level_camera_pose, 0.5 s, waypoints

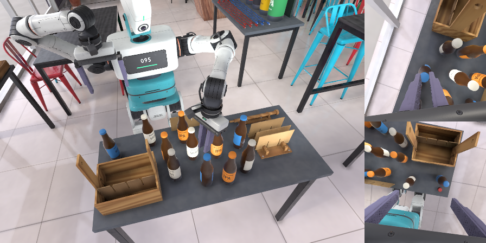R -325 483 666, 0 100 0, -97 0 -24, 128. L 38 643 469, -12 99 -10, -64 0 77, 20. Base. Camera 936, -5 73 68, 100 7 0
R419621416500600500403500476128 L509661367488599490436500577020 B500500500

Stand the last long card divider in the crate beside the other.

B500500595
